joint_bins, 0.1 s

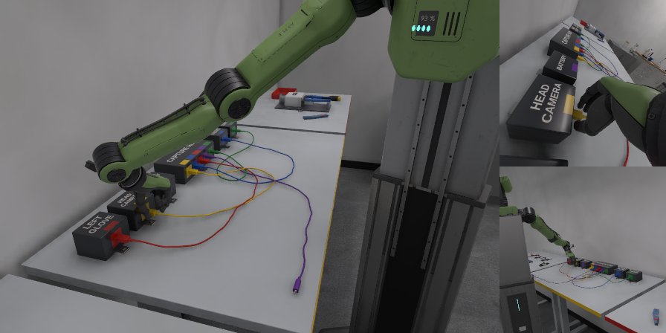R joints 36 32 27 -101 147, 371 -533 42, -5 -9 -99, -99 -12 6, 26, tips 15 27 124, 24 67 125, 7 67 125, -10 40 65. Torso joints 872. Base. Camera 808 158 517, -70 -58 -41, -64 77 -1

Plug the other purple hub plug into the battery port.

128 128 129 128 128 72 128 128 128 128 128 128 128 128 128 128 128 128 128 128 128 128
